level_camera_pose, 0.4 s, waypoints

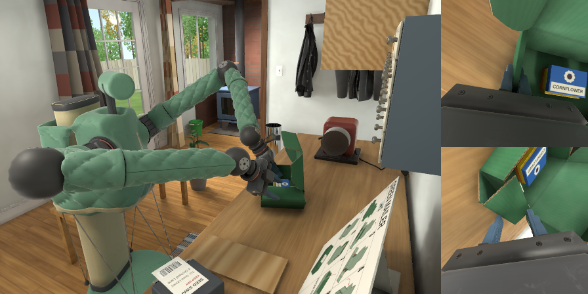R 174 476 876, 67 66 34, 28 -65 71, 51. L 235 538 1131, 60 80 -8, -13 -1 -99, 9. Base. Camera 570, -1 34 94, 100 4 0
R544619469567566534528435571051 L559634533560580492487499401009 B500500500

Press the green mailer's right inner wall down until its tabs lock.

R547622468561566544481458589058 L559639533561579492487500401005
